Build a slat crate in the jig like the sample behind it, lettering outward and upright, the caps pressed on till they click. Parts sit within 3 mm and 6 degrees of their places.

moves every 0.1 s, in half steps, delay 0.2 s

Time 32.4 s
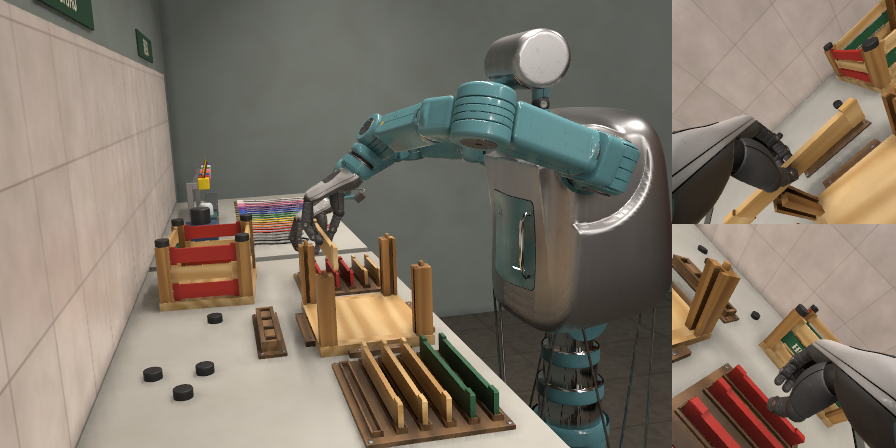C511 R479597669490599497403490480018t515530625i521563625m504564626e557536728 L490567580494600498598507516003t515463624i521444625m505444625e557510519

R496516502 L482508541501500498500
R501508498 L491510518
L497512505
R500502500 L500508500
hold
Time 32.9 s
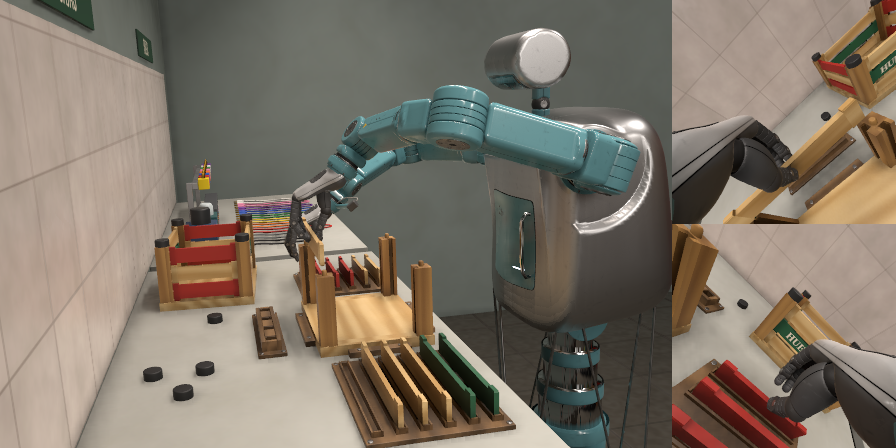C511 R478600669489599498402489484018t515530625i521563625m504564626e555537727 L487569587495600499598505517003t515463624i521444625m505444625e552512530

hold
L500500500
hold
L500504500498502499500
L498508499495502497500
L497514501495502497500
L497518501
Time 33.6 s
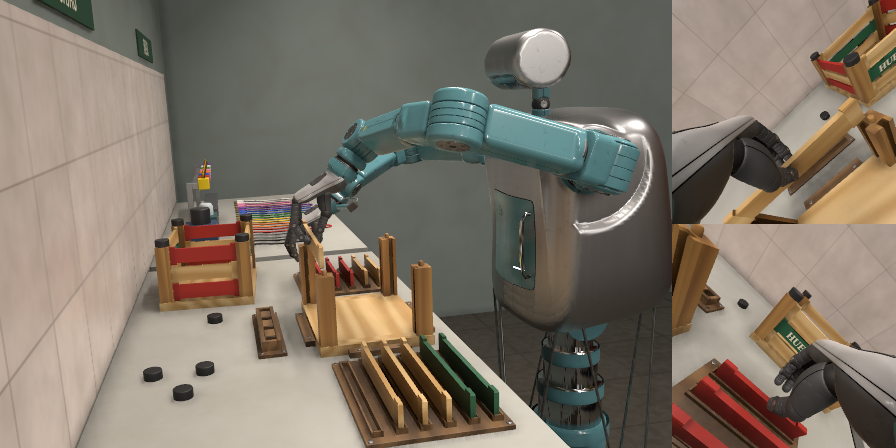C511 R478600670489599498402489484018t515530625i521563625m504564626e555537727 L487570587495600497599505516003t515463624i521444625m505444625e552512530

L498522499
L499522497
L501518498
L500512500
hold
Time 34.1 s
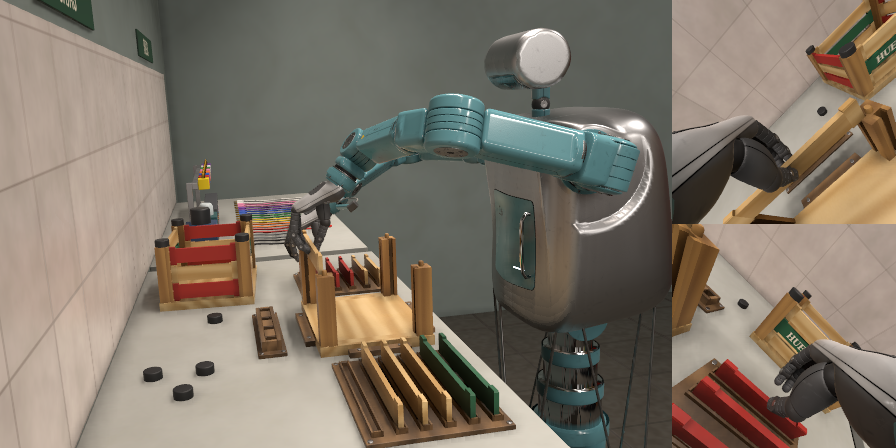C511 R478600670489599498402489484018t515530625i521563625m504564626e555537727 L487575587496600496599504515003t515463624i521444625m505444625e551515531

L500502500
hold
hold
R500516500 L500528500
R500534500 L500558500
R500544500 L499584502e489536509
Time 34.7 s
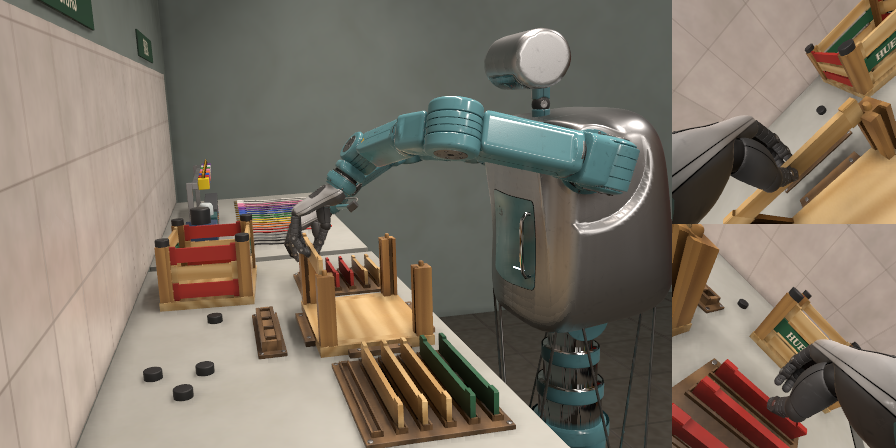C511 R478601670489599498402489484018t515530625i521563625m504564626e555538727 L487578587496600496599505515003t515463624i521444625m505444625e550517531

R499540502t500504500i500498500m500497500 L500596500
R499528502t500506500i500496500m500494500e491506492 L502598501
R500516500t500506500i500495500e495496497 L502590501
R499506497t500506500i500495500m500494500e497498498 L500566500
Rt500505500i500495500m500494500 L500540500t501492498i499505499m500503499
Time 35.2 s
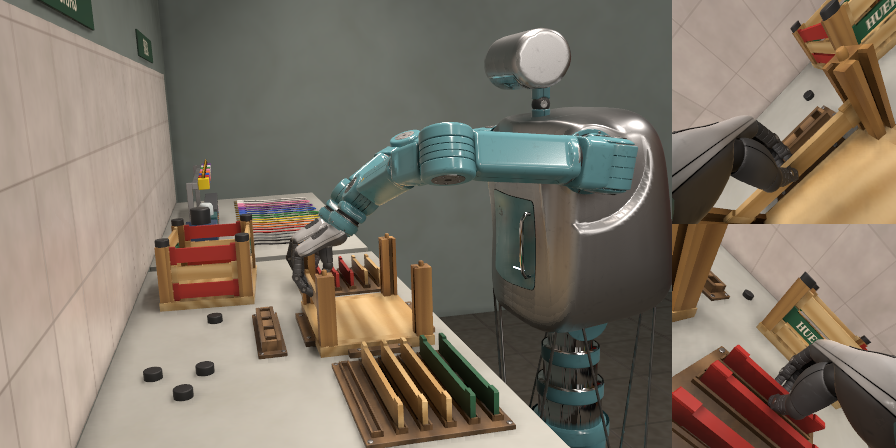C511 R478610670489599498402489484008t515536625i521559625m504558626e554540726 L487604587496600496599504515003t515463624i521444625m505444625e548529533

Rt500501500i500495500m500499500 L500516500t500497499i500502499m500501499
Rt500503499i500499500m500498499 L500500500t500501500i500499500m500499500
R500496500t501508497i499498498m500497498 L500480500t500501500
R499488502t501512496i499496498m500496498 L501456498t500502500i500498500m500498500
R500462500t501513496i499494498 L510430488t500502500i500498500m500497500
